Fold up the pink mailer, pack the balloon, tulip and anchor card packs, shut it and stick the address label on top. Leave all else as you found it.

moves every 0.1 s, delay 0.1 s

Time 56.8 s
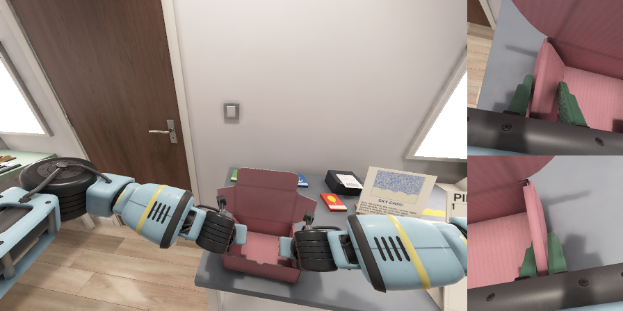C527 R546624324511586550598498481009e603541269 L499619333513583555598497481034e420545307

L499511500498500502500e504503501
L499505500499500501481
L495500502
L492500502500501500490
L494501502500500501490
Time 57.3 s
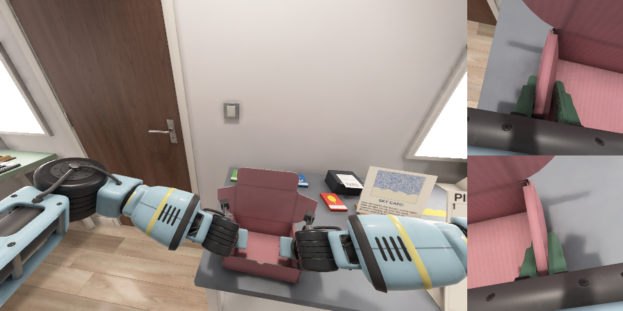C527 R546623324511586550598498481009e603541269 L497622333512584554598499480019e419546307

L496502501500500501491
L498502501500500501492
L500502501500500501494
L501501500500500501495
L501501500500500501495
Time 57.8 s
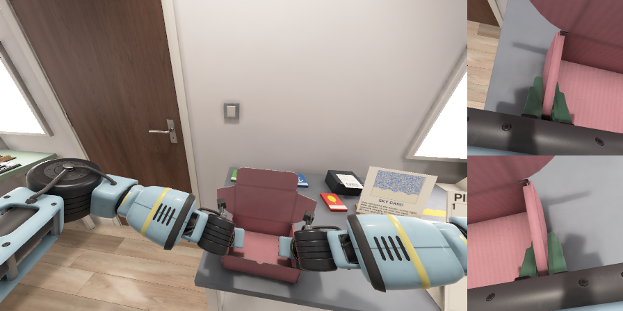C527 R546623324512586550598498481009e603541269 L496622334511584554598500481009e419546307

hold
hold
hold
L501506500500500501508
L500510500500500503500
L500514500501500504500
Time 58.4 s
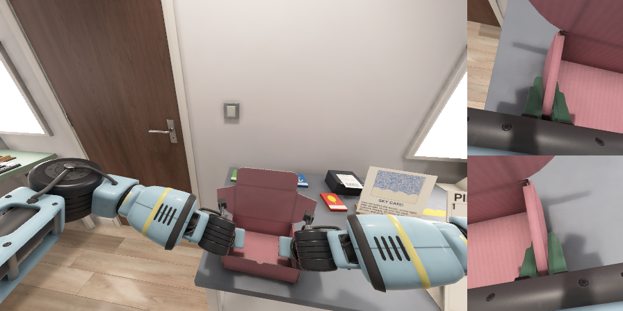C527 R546623324511586550598498481009e603541269 L496622334510584554598501481010e419546307

L499515500501500505500
L499514500500499504508
hold
L499512500502499503500
hold
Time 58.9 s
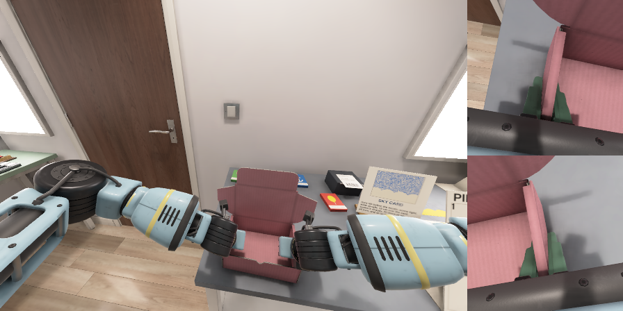C527 R546624324511586550598498481009e603541269 L495624334508584553598503480010e420547307

hold
R500497500501499498521 L500503500502499502520e507498501
R500491500502499498500 L500492499e504490501
R499471499505500499500e504482497 L500470499504499498500e494483498
R500453497507501501500e509472489 L498451498505499495500e483476496
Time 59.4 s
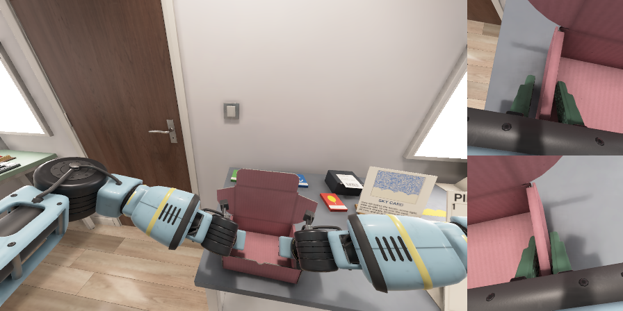C528 R546618323512584553598498481030e603537267 L495618332508584554598503480030e419542306

R504441498e513466485 L490446501503500496500e475470492
R509441499e514466481 L480454505e470472489
R517442500499500500500e517467476 L464466512499501500500e459481484
R525445500497499500540e520471471 L450478516497501501540e449490479
R529444504497499501540e520476470 L445479520497501501540e449492473
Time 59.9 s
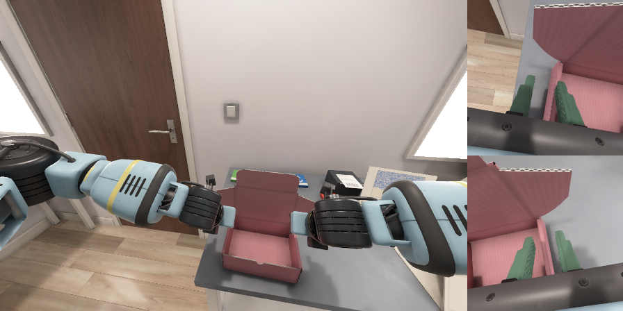C528 R552589322511583555598499481030e612519256 L483597336512583555598500479031e399531299

R532449509497499501540e517483473 L447479522497501501540e454494473
R536460520497500500540e511491482 L455478531497501501540e467496478
R538471532497500500530e505497493 L467477540497501501528e485496487
R535491543497499500500e497505507 L490480549497501501500e510494505
R530509551498499500500e489512519 L512484554498501501500e531493520
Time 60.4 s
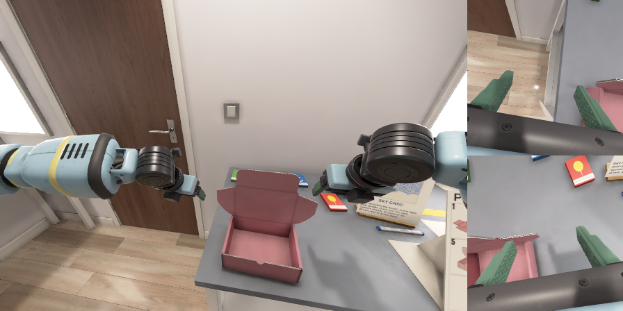C527 R570567333509586551599500483094e617516249 L460585353512586550597500477094e387528292

R525524553498499500500e483518527 L529491552498501501500e546496527
R520529552498499500500 L538495547497501501500e555499527
R516533550498499499500 L544498543498501501500e560503524
R513534548498499499500 L544500538e561508521
R510533541 L529501523e540507512
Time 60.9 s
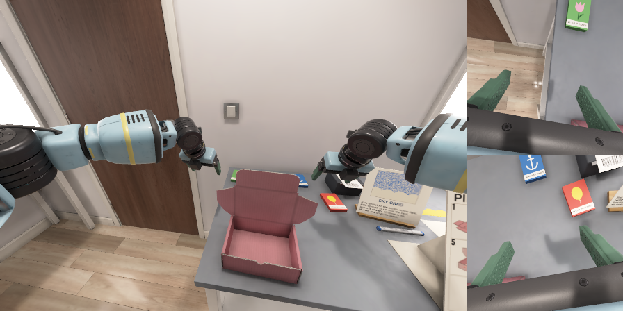C528 R581579361507588547599500485094e604528266 L478581379512588545597500475094e416528304

R507527536e470531525 L511500508e514501504
R505525531e467532523
R502518520e475522516 L500500499500500500500
R500509508 L501501500
hold
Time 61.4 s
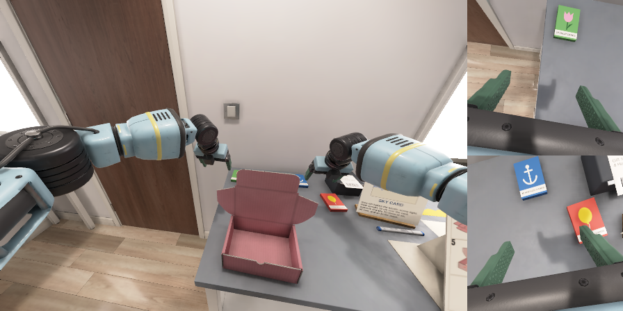C528 R585591377507588546599500485094e592540275 L483581383512588545597500475094e420529305

hold
hold
hold
hold
L499501500
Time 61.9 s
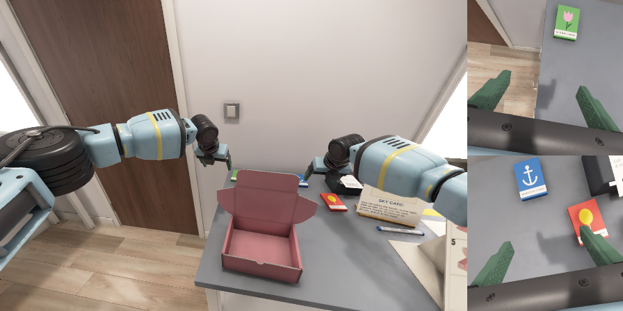C528 R584591377507588547599500485094e592540275 L483581383512588545597500475094e420529305

R499500500
hold
hold
hold
B502500500
B512498502
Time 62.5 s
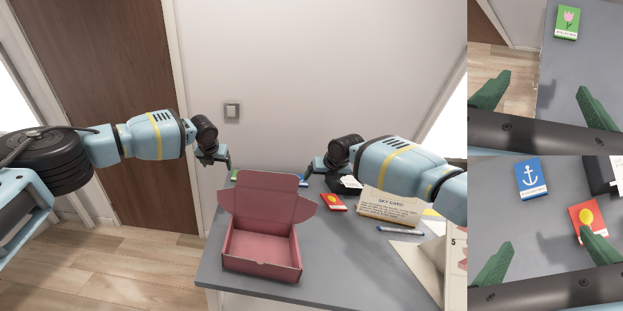C527 R584591377507588547599500485094e591540275 L483581383512588545597500475094e420529306

B527495505
B541493508
L502504504 B551492510
B556492511
B554492510
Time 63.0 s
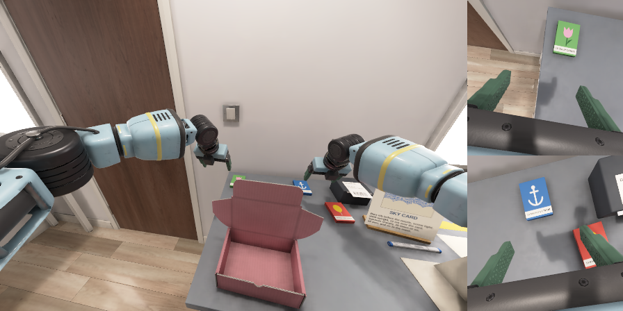C528 R584591377507588547599500485094e592540278 L483581383512588545597500475094e420529308

B546493509
B534495507
B519497504
hold
hold
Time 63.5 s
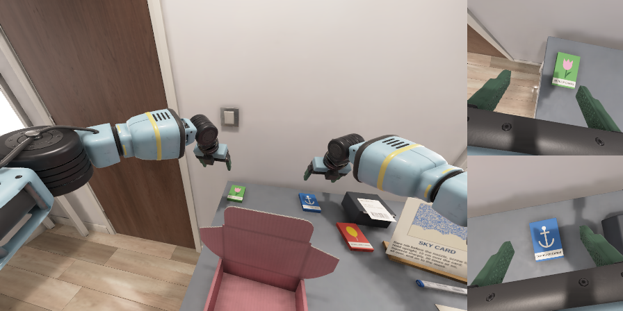C528 R584592377507588546599500485094e591540274 L483582383512589545597500475094e420529304

hold
hold
hold
hold
hold
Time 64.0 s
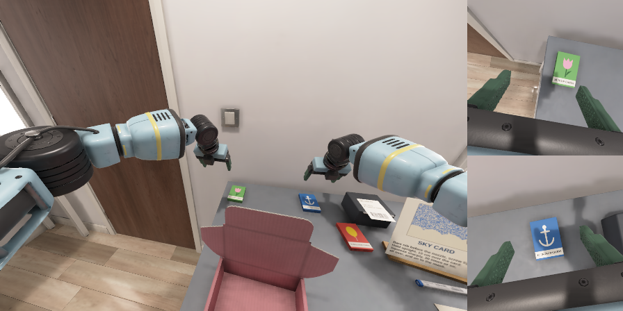C528 R584591377507588547599500485094e591540275 L483581383512588545597500475094e420529305

R496510481497500501500 L513514494
R492522464494500501500 L526528489
R495532468498500500500 L532535487
R497535482504500500500e521509488 L531534488
R497525493504500500500e510507494 L525538496
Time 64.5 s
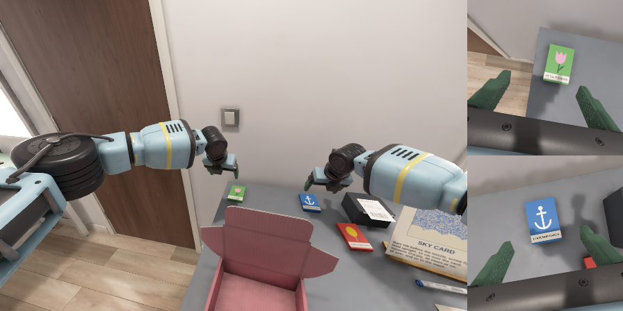C527 R582602366507589544599500485094e603542269 L493593379512588545597500475094e427535307

Re502500498 L518538505
L509526506
R500499500 L503509502
hold
hold
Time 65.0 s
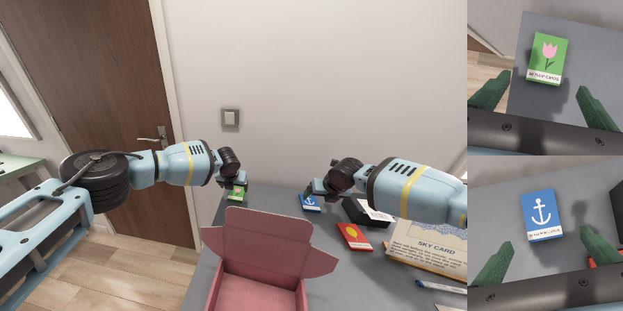C528 R582606365507588546599500485094e604542268 L500606379512588545597500475094e434541308

hold
hold
hold
L500499500
hold
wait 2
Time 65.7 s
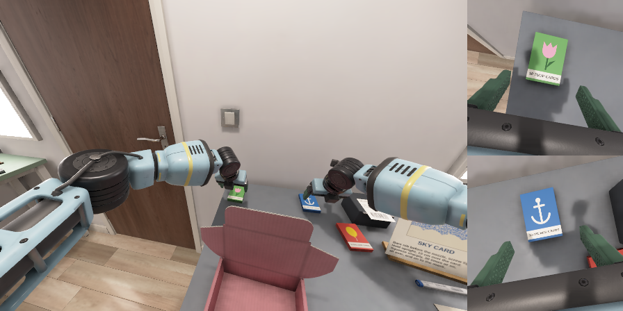C528 R582606365507588546599500485094e604542268 L500606379512588545597500475094e434541308

R501512508 L503513509
R501524517500501500500 L505526517
R500531522 L507533520
R500529522500501500500 L507531521
R501528518 L506529518
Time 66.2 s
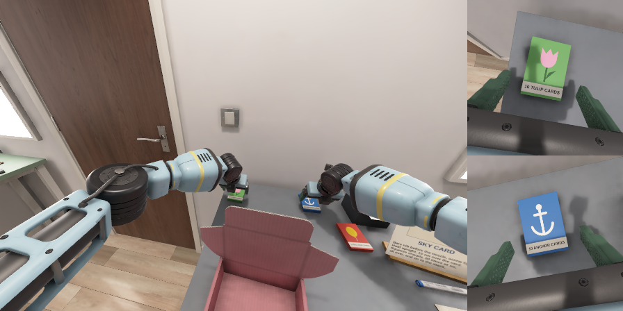C528 R582617373507589546599500484094e593552274 L503618387512589545597500475094e445552307

R503526514 L504526514
R502516508 L502516508
hold
L500499501501499500500
R500500500500500499497 L500500500500499500497
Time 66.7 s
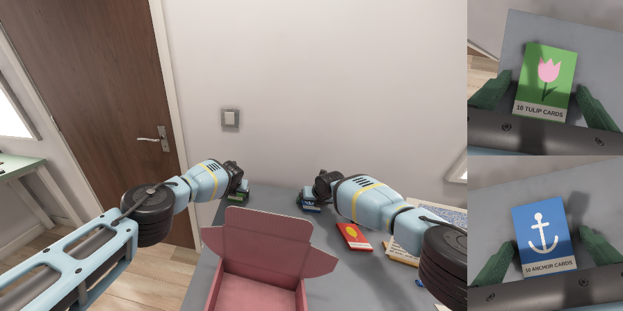C527 R582624378507588546599501484094e584559277 L504625392512588546597500476094e455559304

L500500500500500500500
R501500500500500500497 L500500500500500500497
hold
R500500500500501500497 L500500500500500500497
hold
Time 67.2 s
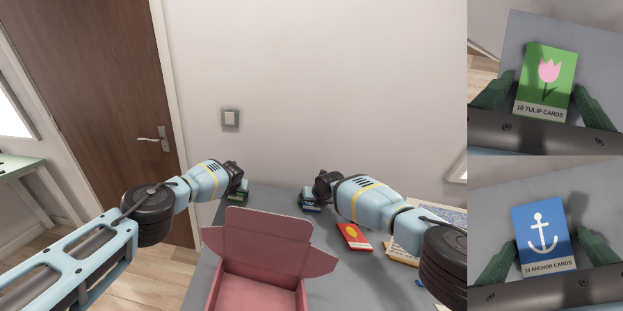C528 R582624378508588546599500483085e584559277 L504625392512588546597500476085e455559304

R500500500500500500497 L500500500500500500497
hold
R500500500500500500497 L500500500500500500497
hold
R500500500500500500497 L500500500500500500497
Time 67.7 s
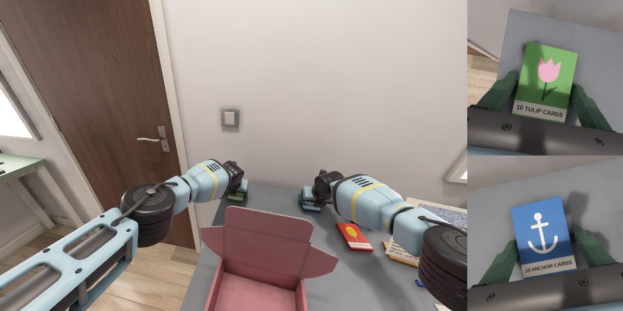C528 R582624378508588546599500483076e584559277 L504625392512588546597500476076e455559304

hold
R500500500500500500497 L500500500500500500497
hold
R500500500500500500497 L500500500500500500497
hold
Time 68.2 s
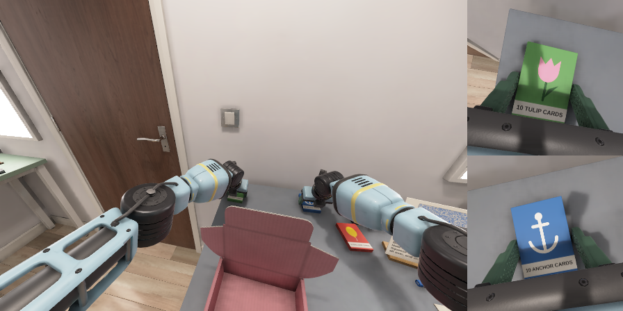C528 R583624378508588546599500483070e584559277 L504625392512588546597500476070e455559304

R500500500500500500497 L500500500500500500497
hold
R500500500500500500497 L500500500500500500497
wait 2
R496483496500500500497 L496485496e481483507
R492466492 L491470491500500500497
R490459489501500500500e524468493 L484466487
R484466483e522469491 L477478480
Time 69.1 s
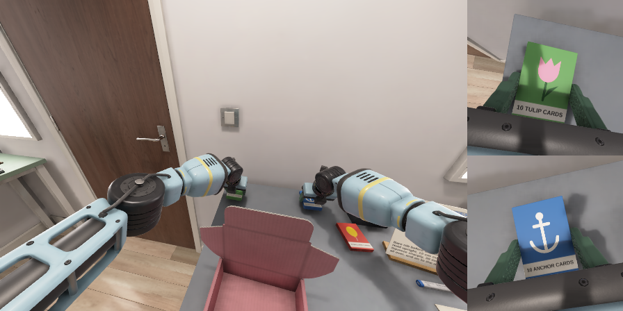C528 R580615375508588546599500483069e592549275 L501617389512588546597500476069e443549308

R479471478e521472490 L471488475
R475472474e518474490 L466491470500499500500
R471466471500501500500e515470488 L462487466
R468462468 L458485463
R467461467500501501500 L456484462499499500500
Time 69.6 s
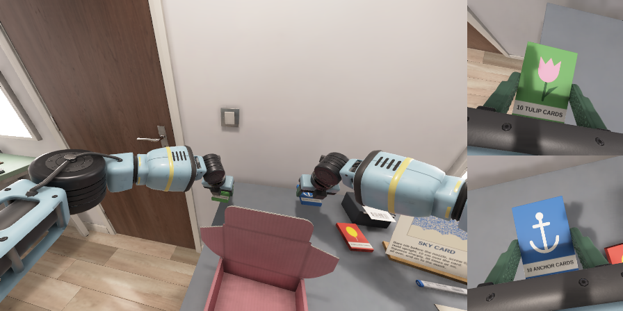C528 R567598361509588547598500482069e601534269 L483609373511588547597500477069e413538305

R468460470 L457483462
R468456474e496471495 L458482462499499500500e449486475
R469454477499501500500e491469496 L459482460e451488473
R468453478e488470497 L461482458500499500500e455492468
R467454477 L465483456e458495467
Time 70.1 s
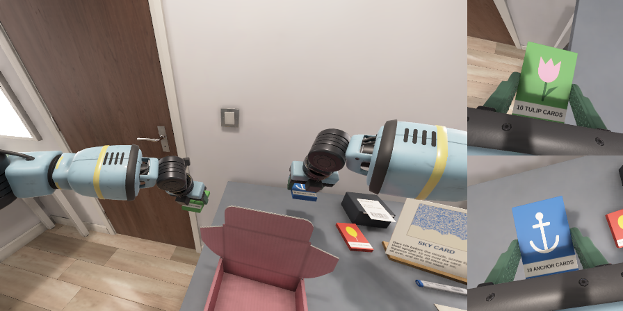C528 R551575346509588546598500481069e600518265 L460600352510588546598500478069e385532291

R466458474500501501500 L469484452
R465461471 L477487460
R464465467 L489494480
R464468465
R464472464e481475494 L500500501
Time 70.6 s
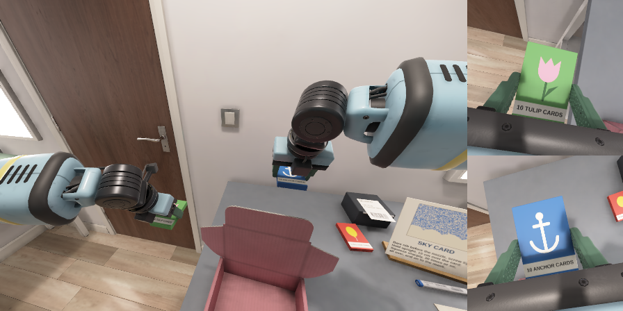C527 R532553329509588547598500480069e592505263 L449593334510588547598500479069e372532280

R471478470
R485488484
hold
hold
hold
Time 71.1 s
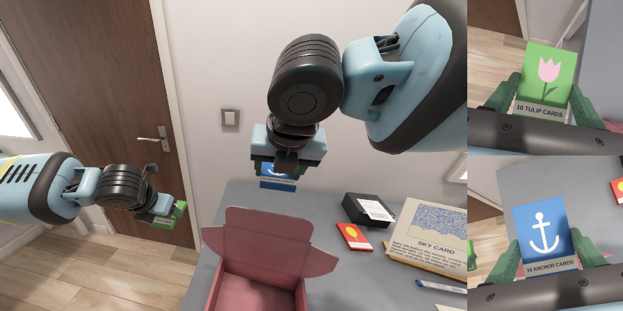C528 R522546319510588546598500480069e588500262 L448594334510588546598500479069e372532279

hold
hold
R499500500
L500500500
hold
hold
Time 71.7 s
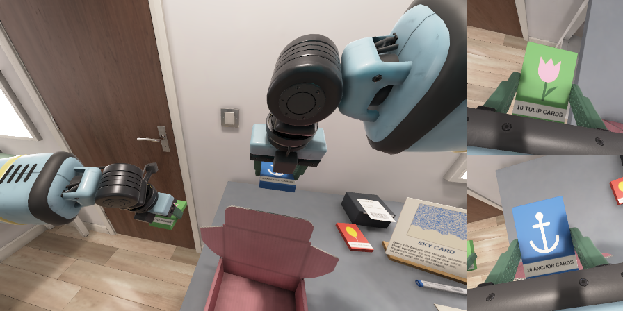C528 R522546319510588546598500480069e587500262 L448594334510588546598500479069e372532279

B496501499
B486503498
B472507496
B458510493
B450512492
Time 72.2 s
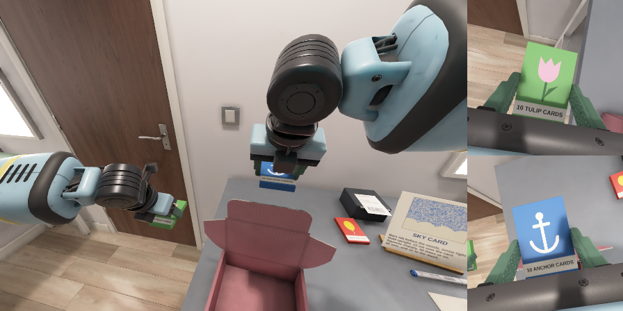C528 R522546319509588546598500480069e587499261 L448594334510588546598500479069e372532278

B448513492
B452512492
B462509493
B476506496
R502501503
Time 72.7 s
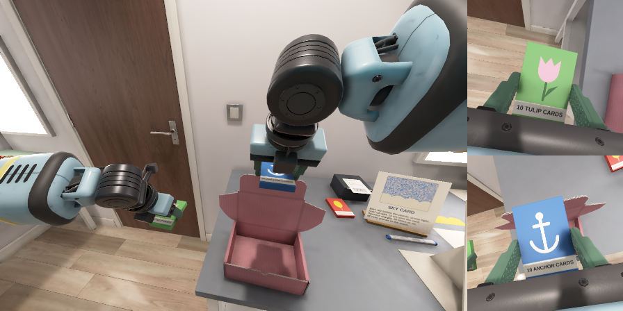C527 R522546319510588547598500480069e588500263 L448593334510588547598500479069e373533281

hold
hold
hold
hold
hold
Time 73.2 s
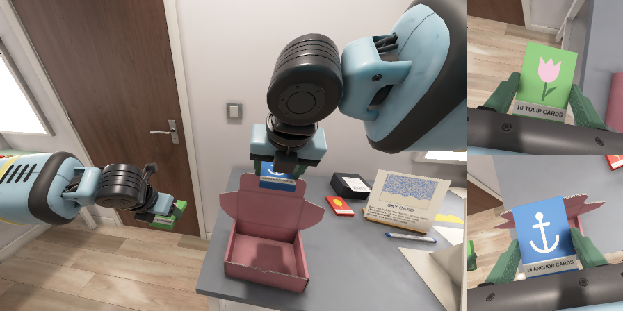C527 R522546319510588546598500480069e587500262 L448593334510588546598500479069e372532280

L500500500
hold
hold
hold
R498520493
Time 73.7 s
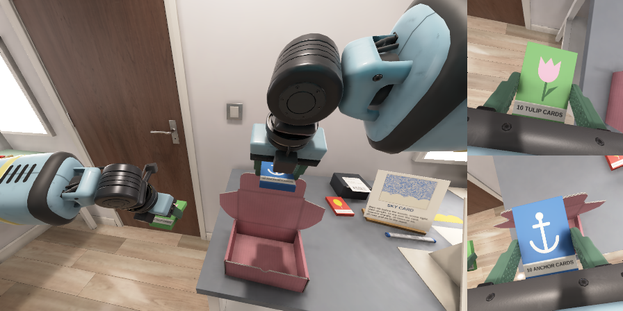C527 R522546319510588546598500480069e587500262 L448593334510588546598500479069e372532279

R496541487
R496551488e502515509
R497551492e499516510
R497551497e497520513
R498551501e497523514
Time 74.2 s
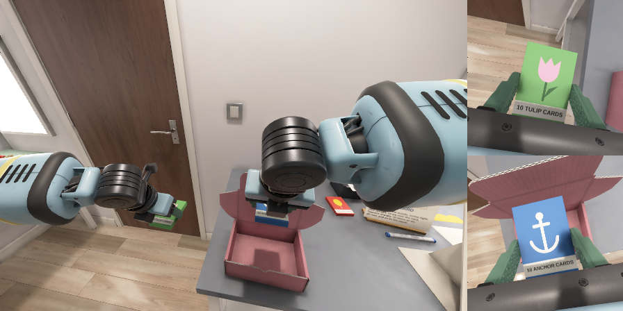C528 R520571314510588546598500479069e588508267 L448593334510588546598500479069e372532279

R501551505e498524513
R503551508e497527513
R504550510e497528512
R504546509e498527510
R502528505e498516506
